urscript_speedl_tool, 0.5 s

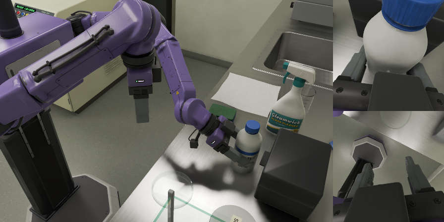R -58 423 513, 0 100 0, 12 0 -99, 61. L 239 643 572, 81 50 -30, -35 0 -94, 71. Camera 708, 0 65 76, 100 0 0

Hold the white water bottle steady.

speedl(in_tool([0.000, 0.000, 0.000, 0.00, 0.00, 0.00]), a=5) # right
rq_move(89) # right
speedl(in_tool([0.022, 0.000, -0.013, 0.00, 0.00, 0.00]), a=5) # left
rq_move(90) # left
